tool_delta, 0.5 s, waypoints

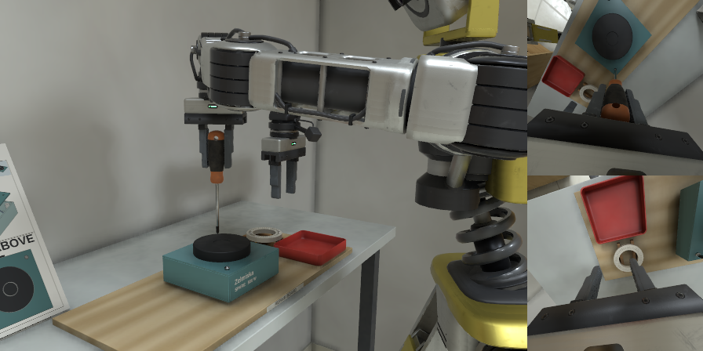R 45 235 1019, 0 100 0, -57 0 -82, 51. L -89 149 894, 0 100 0, -99 0 14, 33. Base. Camera 368, 0 19 98, 100 0 0

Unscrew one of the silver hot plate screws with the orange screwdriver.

R500500500 L502499500500500632490 B500500500
